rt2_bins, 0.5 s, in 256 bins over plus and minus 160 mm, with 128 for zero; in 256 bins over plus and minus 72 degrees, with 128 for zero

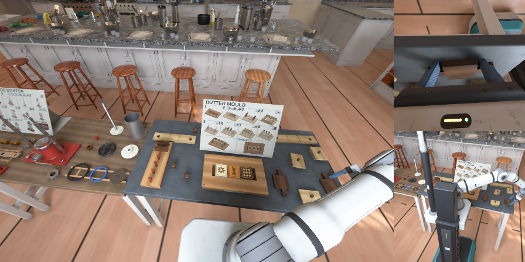R 401 -506 816, -4 51 -86, -100 -7 0, 82. Base. Camera 4 157 1563, 69 6 -72, 8 -100 0

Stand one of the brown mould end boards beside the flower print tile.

0 128 128 128 128 128 128 117 128 128 128
